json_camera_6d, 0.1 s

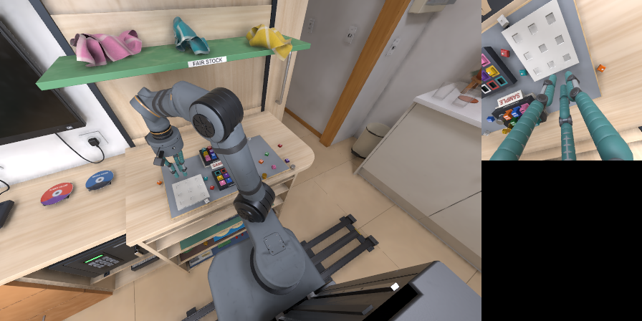R -248 48 662, 1 68 73, -71 52 -47, 23. Base. Head -24 48. Camera 581, 0 -67 -74
{"arm": {"position": [-0.248, 0.048, 0.662], "rotation": [0.700, 0.520, -0.490, -0.714, 0.518, -0.470], "gripper": 0.023}, "base": [0.000, 0.000, 0.000], "head": [-0.423, 0.833]}

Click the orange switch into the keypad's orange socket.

{"arm": {"position": [-0.307, 0.054, 0.665], "rotation": [0.521, 0.631, -0.575, -0.854, 0.385, -0.351], "gripper": 0.023}, "base": [0.000, 0.000, 0.000], "head": [-0.423, 0.833]}
